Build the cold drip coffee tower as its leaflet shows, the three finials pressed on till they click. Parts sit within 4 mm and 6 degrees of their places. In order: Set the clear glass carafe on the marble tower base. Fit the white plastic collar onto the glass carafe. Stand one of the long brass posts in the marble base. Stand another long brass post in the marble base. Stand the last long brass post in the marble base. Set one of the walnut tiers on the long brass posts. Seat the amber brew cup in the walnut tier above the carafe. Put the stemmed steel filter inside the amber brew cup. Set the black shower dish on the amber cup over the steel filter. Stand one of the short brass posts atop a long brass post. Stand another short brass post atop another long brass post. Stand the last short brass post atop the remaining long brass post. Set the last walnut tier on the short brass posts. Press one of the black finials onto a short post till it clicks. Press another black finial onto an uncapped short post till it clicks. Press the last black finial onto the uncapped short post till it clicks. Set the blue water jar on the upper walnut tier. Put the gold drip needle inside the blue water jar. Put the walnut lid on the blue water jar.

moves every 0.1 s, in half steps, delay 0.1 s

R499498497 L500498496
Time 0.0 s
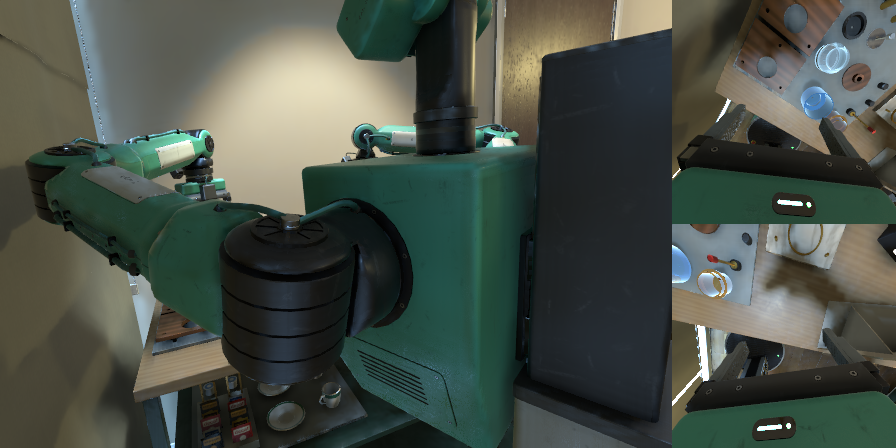C513 R519551501499600500570500572110e611509498 L414548466500600500570500571110e405507373

R499494497 L500496496
R500486496e497488501 L499488497e502492504
R500476496e497476501 L499476497e502480504
R502464497e496466502 L502464497e502468504
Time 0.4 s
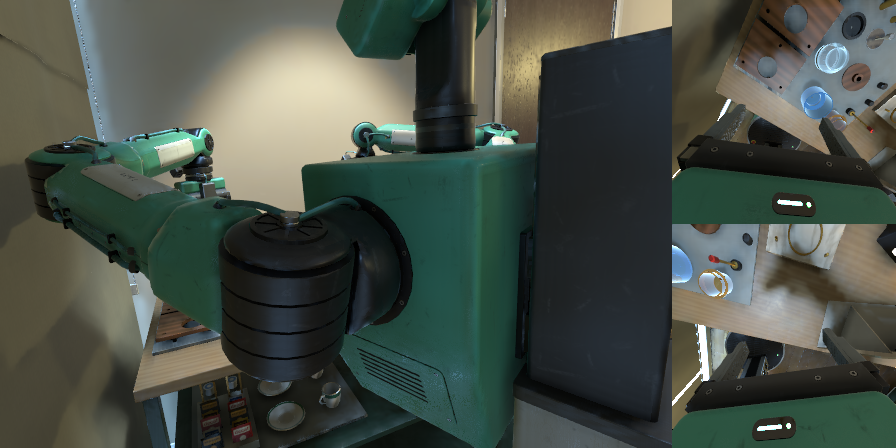C513 R519549501499600500570500572110e611509498 L414547466500600500570500571110e405506373

R501456498e496458502 L502456497e502460504
R499448497e495452501 L499446497e504454505
R499442497e495452501 L499442497e504454505
R499446497e495454501 L500448496e504458505
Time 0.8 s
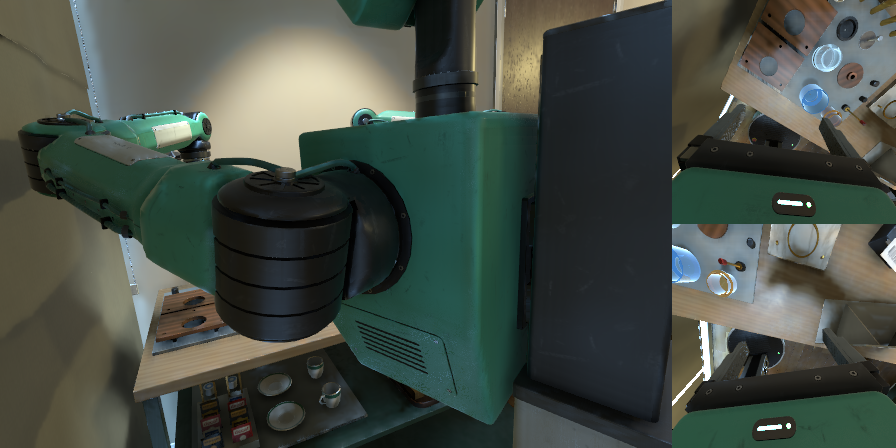C513 R519540501499600500570500572110e611500498 L414537466500600500570500571110e405497373

R500458496e496458502 L500458496e502462504
R500458496e496458502 L499458497e502462504
R501454498e496456502 L501454498e504458505
R501456498e496456502 L502456497e502460504
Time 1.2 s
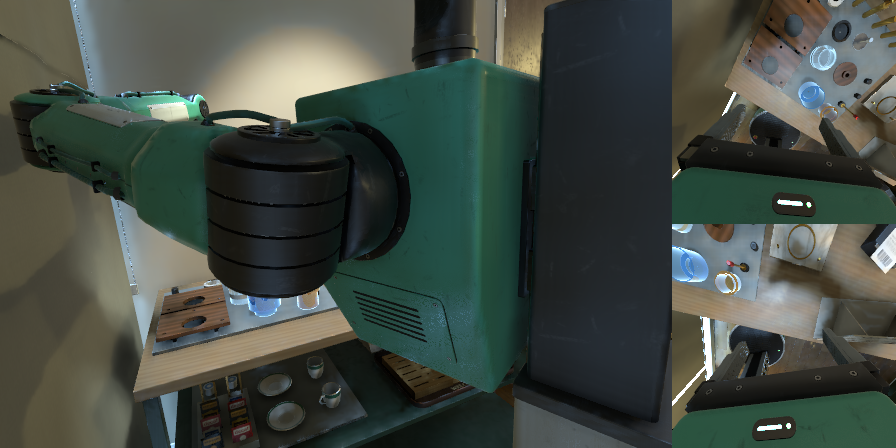C513 R519530501499600500570500572110e611491498 L414527466500600500570500571110e405488373

R500454496e496456502 L500454496e502458504
R500452496e495454501 L499452497e502458504
R499452497e495454501 L499452497e504458505
R499458497e496458502 L500458496e502462504
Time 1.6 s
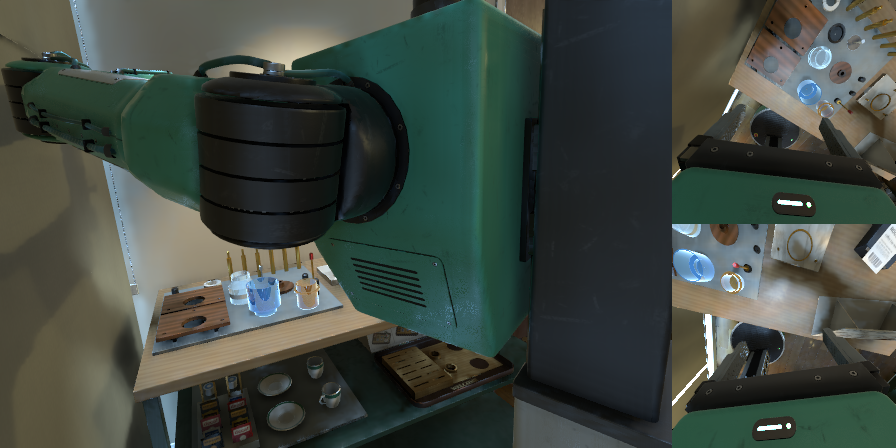C513 R519520501499600500570500572110e611481498 L414518466500600500570500571110e405478374

R500456496e496458502 L500458496e502460504
R502454497e497456501 L500454496e502458504
R502454497e496456502 L500454496e504460505
R499458497e495458501 L500458496e501462505
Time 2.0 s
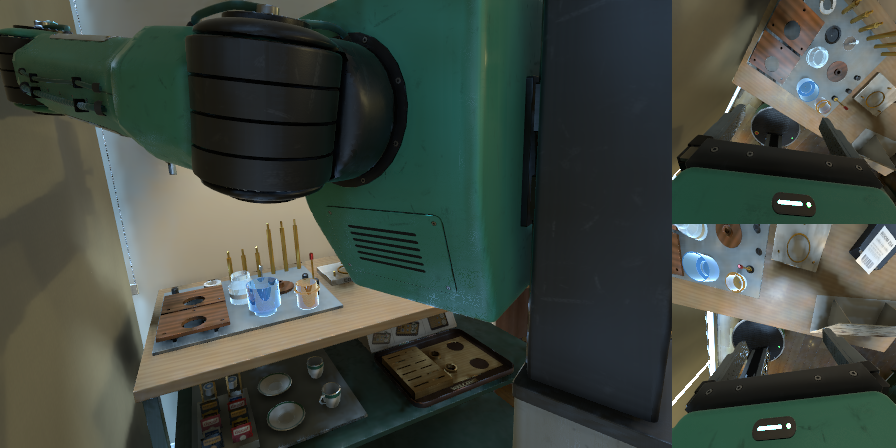C513 R519511501499600500570500572110e611472498 L414508466500600500570500571110e405469373

R499458497e495456501 L499458497e503462507
R499458497e495458501 L499458497e503462507
R500462496e496460502 L502464497e501464505
R500474496e496466502 L502474497e500472504
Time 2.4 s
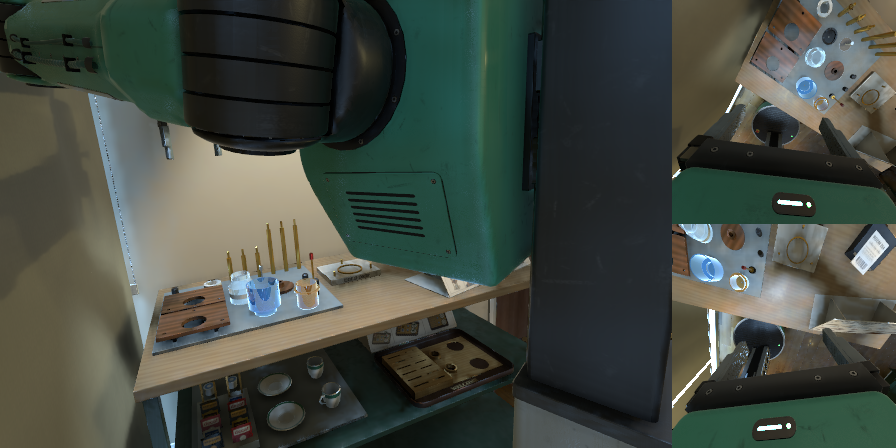C513 R519503501499600500570500572110e611463498 L414500466500600500570500571110e405460373

R500486496 L500486496e501488503
Le502498504
hold
hold
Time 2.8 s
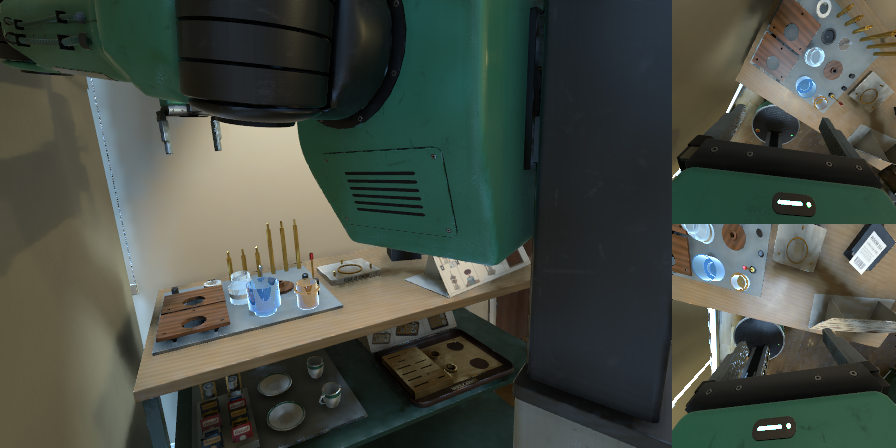C513 R519501501499600500570500572110e611459498 L414498466500600500570500571110e405456373

hold
hold
B501499497
B502498490
B504496481
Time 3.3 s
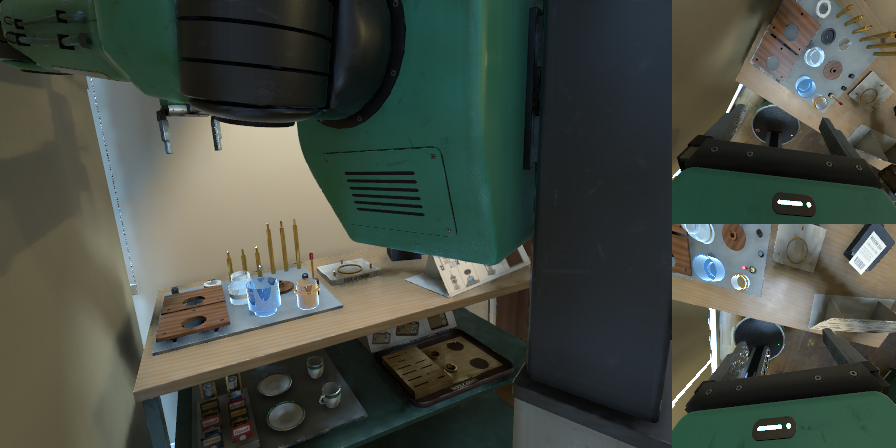C513 R520500501499600500570500572110e611459498 L414498466500600500570500571110e405456374

B506493470
B507491460
B509489452
B511487444
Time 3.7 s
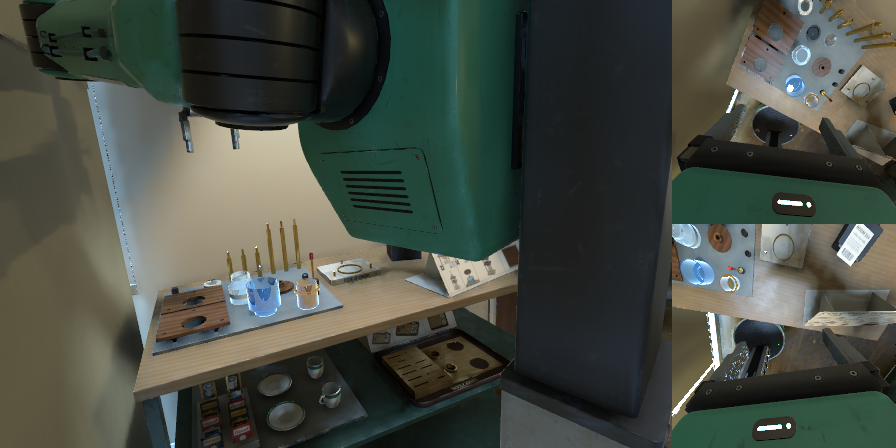C513 R532500506500600500576500566110e624459495 L424498480501600500576500565110e408456389

B512485437
B513483430
B514482425
B514482422
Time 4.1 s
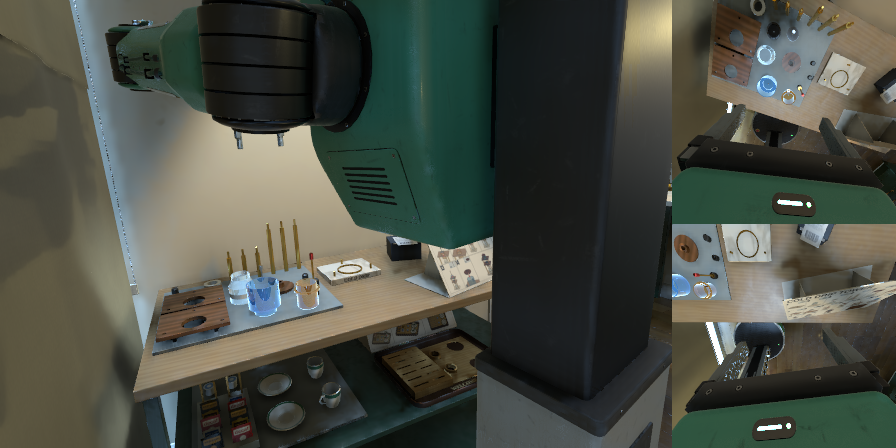C513 R562501513500600500586500551110e650459485 L451498507500600500587500550110e418456420

B514481419
B515480418
B515480418
B515481420
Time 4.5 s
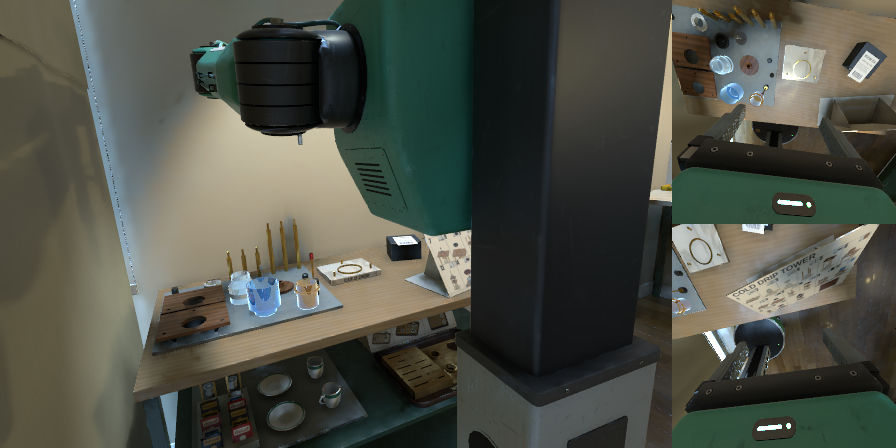C513 R601500513499600500596500529110e680459466 L492498534500600500596500528110e439456457

B514482422
B513483426
B513484431
B512485438
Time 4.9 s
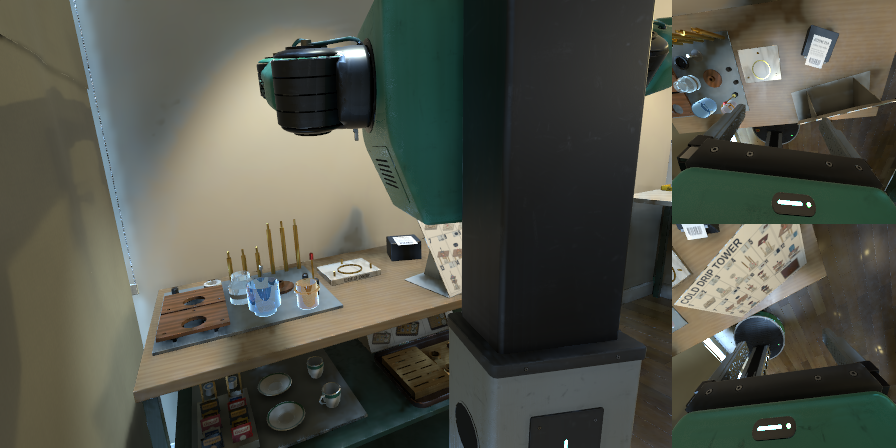C513 R639501505500600500600500506110e704459440 L537498550500600499600500505110e468456488

B510487445
B508489454
B507492462
B506494472
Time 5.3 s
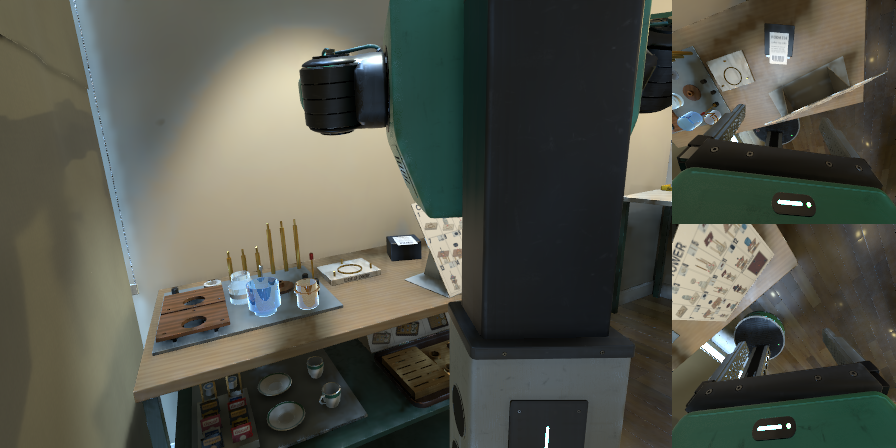C513 R664501494499600501599501489110e718459419 L572498555500600499599500489110e493456505

B504496482
B502498492
hold
hold
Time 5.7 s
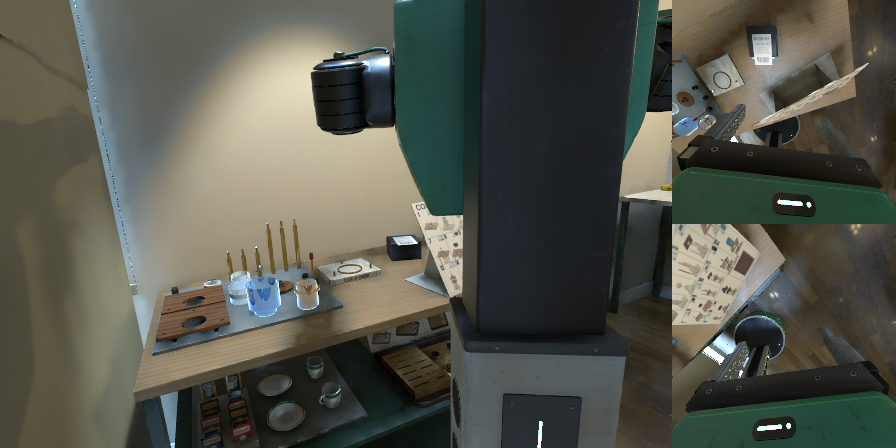C513 R672501489500600501599500483110e722459411 L584498555500600500599500483110e502456510

E501500
E513502
E538504
E570508
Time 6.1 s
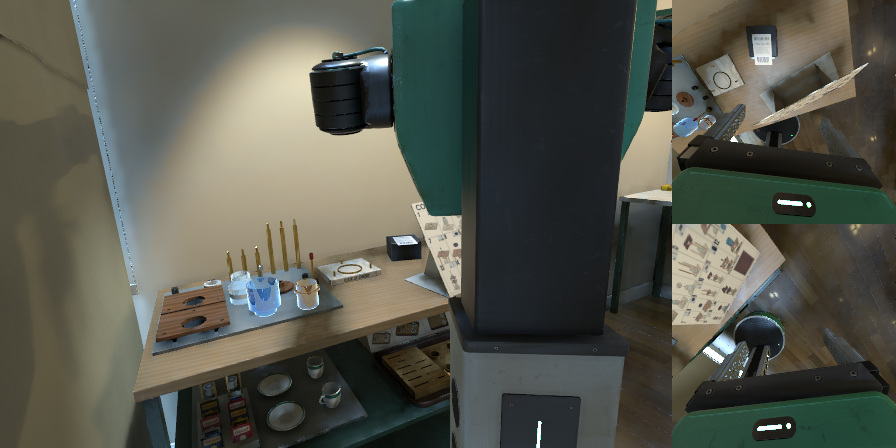C513 R672500489500600501599500483110e722459411 L583498555500600500599500483110e502456510

E603512
E629515
E646517
E651518
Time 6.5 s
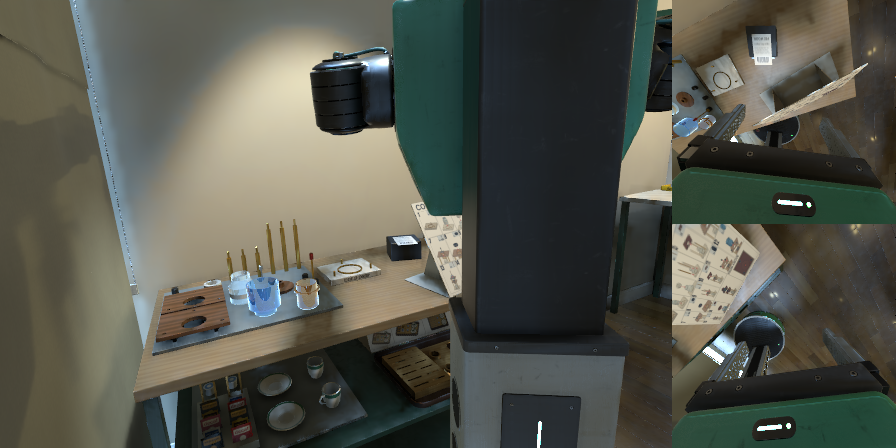C513 R672501489500600501599500483110e722459411 L583498555500600500599500483110e502456510

E645517
E628515
E601512
E567508
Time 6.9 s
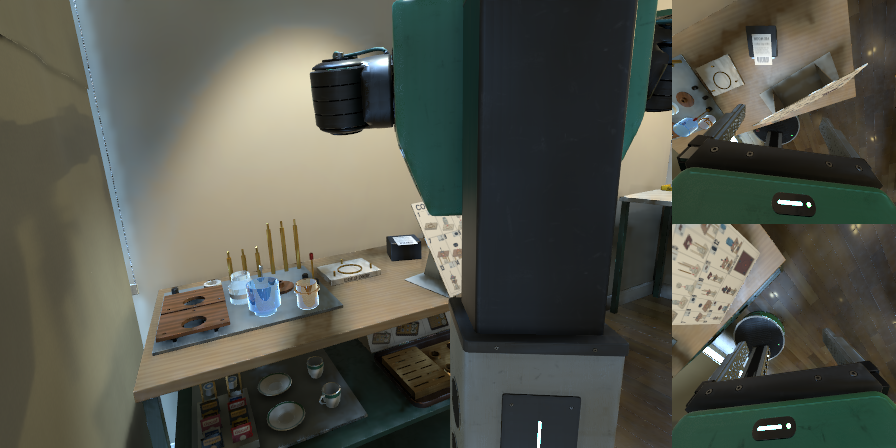C513 R672501489500600501599500484110e722459411 L583498555500600500599500483110e502456510

hold
hold
hold
hold
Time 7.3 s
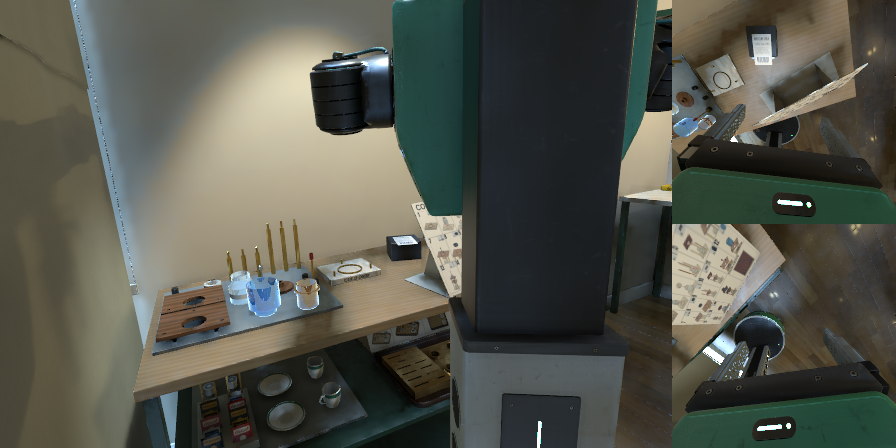C513 R672500489500600501599500484110e722459411 L583498555500600500599500483110e502456510

hold
hold
L494500497500500500462
L479508495500498500500
L458518493500496500500
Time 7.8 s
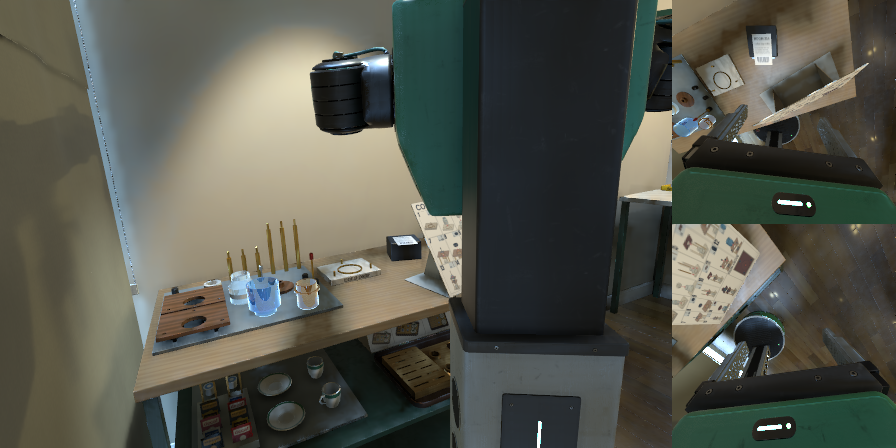C513 R672501489500600501599500484110e722459411 L583498555500600500599500483093e502456510

L432530489500494500500
L413540486500492500500
L400546484500492500500e407526491
L397548484500492500500e403526484
